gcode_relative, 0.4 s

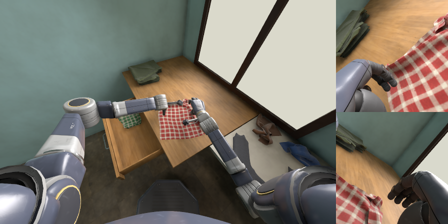R 589 -152 840, 56 7 -83, 82 11 56, 47, tips 15 16 124, 21 78 126, 4 78 125, -13 78 122, -28 80 109. L 587 29 813, 2 0 -100, -100 -5 -2, 47, tips 15 -16 124, 23 -78 125, 6 -78 125, -10 -40 66, -21 -40 59. Base. Head 0 52. Camera 109 0 1407, 61 0 -79, 0 -100 0

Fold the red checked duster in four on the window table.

T1 G91 G1 X-3.1 Y4.0 Z-2.2 A0.2 B-1.7 C-1.1 S47.6
T2 G91 G1 X-3.2 Y-1.2 Z-4.7 A0.0 B0.5 C0.0 S47.3
